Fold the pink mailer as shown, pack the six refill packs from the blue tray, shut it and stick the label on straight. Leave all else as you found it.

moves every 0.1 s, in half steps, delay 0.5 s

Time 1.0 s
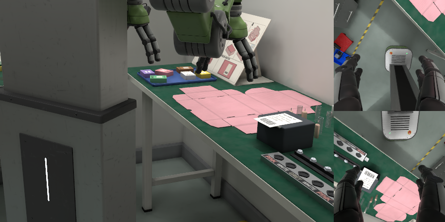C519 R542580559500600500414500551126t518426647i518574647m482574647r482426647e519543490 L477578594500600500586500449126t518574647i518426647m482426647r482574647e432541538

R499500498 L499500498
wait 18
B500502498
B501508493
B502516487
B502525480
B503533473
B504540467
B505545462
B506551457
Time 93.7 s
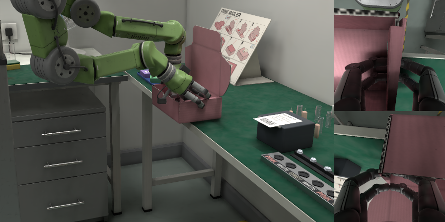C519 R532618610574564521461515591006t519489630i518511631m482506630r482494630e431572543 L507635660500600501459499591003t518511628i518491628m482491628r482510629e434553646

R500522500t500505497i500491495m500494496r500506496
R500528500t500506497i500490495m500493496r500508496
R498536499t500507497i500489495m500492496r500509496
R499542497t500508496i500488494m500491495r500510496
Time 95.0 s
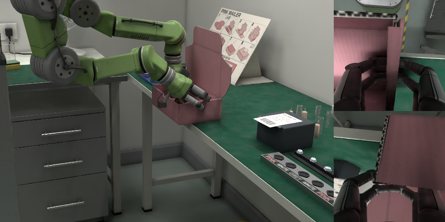C519 R532621611575562522462515591006t518488629i518510629m482505628r482494627e432573543 L507635660501600501459499591003t518511628i518491628m482491628r482510629e435553646

R497492498i500486491r500510494 L497490498
L498494499i500520486m500521485
hold
R500502500
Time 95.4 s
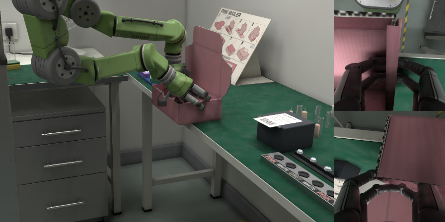C519 R532620610574564521461515591006t518489630i518510631m482505629r482495628e431573543 L507634660499600501459499591003t518510628i518491628m482491629r482510629e433552646

hold
R498502499 L498500499497502498500
R498502499 L499500497
hold
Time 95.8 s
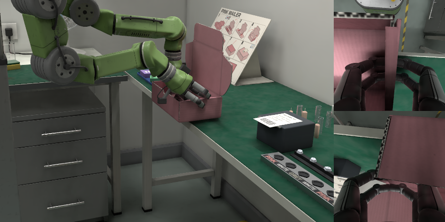C519 R532618610574564521461515591006t518489630i518510631m482506629r482495629e431572542 L507632660499600501459499591003t518511628i518491628m482491629r482510629e433552646

R500500500
hold
hold
B503501500
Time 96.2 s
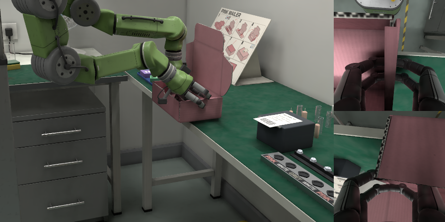C519 R532619610574564521461515591006t518489630i518510631m482506629r482495629e431572542 L507632660500600500460500592004t518510628i518491629m482491629r482511629e433552646

B512503500
B525505500
L503502502498500499500 B536507500
B545509500
L507504504 B550511500
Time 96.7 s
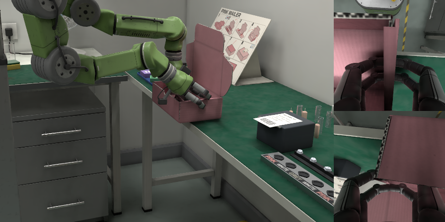C519 R532619610574564521461515591006t518489631i518510631m482506629r482495629e432572543 L507632660500600500460500592004t518511628i518491629m482491629r482511629e434552646

B550511499
B546510499
B539508500
B528506500
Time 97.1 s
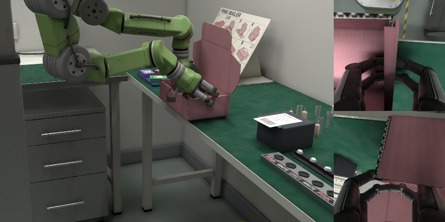C519 R544618618574564521461515591006t518488631i518510631m482506629r482495629e443572551 L519632667500600500460500591004t518511628i518491629m482491629r482511629e445552654

B515503500
hold
hold
hold
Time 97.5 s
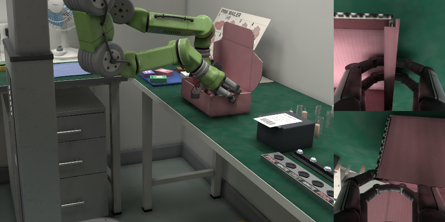C519 R562619630574564521461515591006t518488631i518510631m482506629r482495629e460572562 L537633680499600500460500592004t518511628i518491629m482491629r482511629e462552666

hold
hold
hold
hold
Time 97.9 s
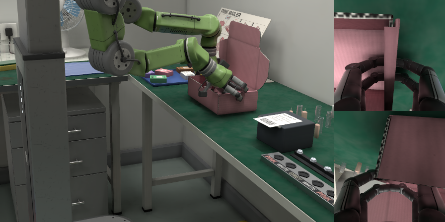C519 R564619631574564521461515591006t518488631i518510631m482506629r482495629e463572564 L539632681500600500460500592004t518511628i518491629m482491629r482511629e465552668

hold
hold
hold
R498510499500500500500t501511494i500484489m500488492r500513492 L498508499
